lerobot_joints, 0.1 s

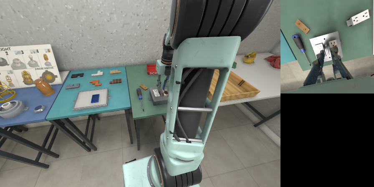R joints 4 13 -19 107 5 60 -19, 437 -150 105, 1 0 -100, -9 -100 0, 25. Torso joints 261. Base. Camera -3 114 549, 68 -18 -71, -26 -97 0
{"j1.pos": 3.5, "j2.pos": 13.3, "j3.pos": -19.1, "j4.pos": 107.3, "j5.pos": 5.0, "j6.pos": 59.9, "j7.pos": -19.5, "grip.pos": 18, "t1.pos": 260.9, "forward.pos": 0.0, "left.pos": 0.0, "turn_left.pos": 0.0}

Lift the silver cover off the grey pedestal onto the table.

{"j1.pos": 3.8, "j2.pos": 14.5, "j3.pos": -18.9, "j4.pos": 108.6, "j5.pos": 5.4, "j6.pos": 57.5, "j7.pos": -20.1, "grip.pos": 18, "t1.pos": 260.9, "forward.pos": 0.0, "left.pos": 0.0, "turn_left.pos": 0.0}
